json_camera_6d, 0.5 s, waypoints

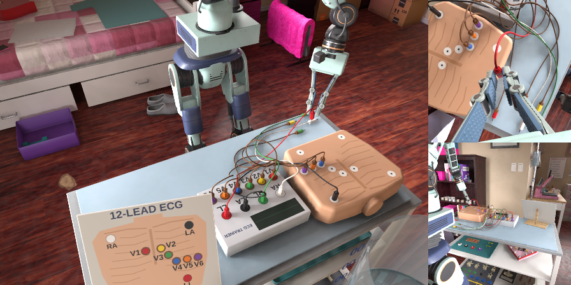R 314 -106 1052, -16 89 42, -89 -31 33, 13. Base. Camera 860, 0 -72 -69
{"arm": {"position": [0.314, -0.106, 1.052], "rotation": [-0.423, 0.321, -0.848, -0.892, -0.313, 0.326], "gripper": 0.013}, "base": [0.000, 0.000, 0.000]}

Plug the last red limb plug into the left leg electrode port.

{"arm": {"position": [0.287, -0.041, 1.050], "rotation": [-0.258, 0.074, -0.963, -0.943, -0.237, 0.234], "gripper": 0.000}, "base": [0.000, 0.000, 0.000]}
